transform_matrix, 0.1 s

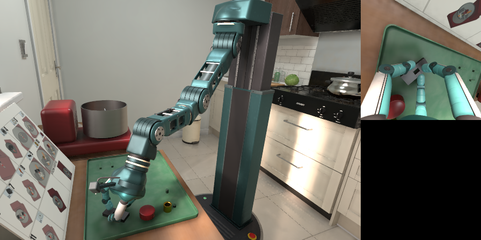R 674 185 25, 27 -39 -88, -46 -85 24, 21, tips 0 -23 152, 9 5 148, -20 12 152. Base. Camera 824 664 445, -58 -76 -31, -80 60 4
matrix: 0.846 -0.462 0.267 0.674 -0.345 -0.855 -0.388 0.185 0.407 0.236 -0.882 0.025; gripper: 0.021; thumb: 0.000 -0.023 0.152; index: 0.009 0.005 0.148; middle: -0.020 0.012 0.152
base: 0.000 0.000 0.000

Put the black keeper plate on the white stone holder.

matrix: 0.846 -0.462 0.266 0.674 -0.344 -0.855 -0.389 0.185 0.407 0.237 -0.882 0.038; gripper: 0.007; thumb: 0.000 -0.018 0.151; index: 0.013 0.007 0.150; middle: -0.014 0.008 0.150
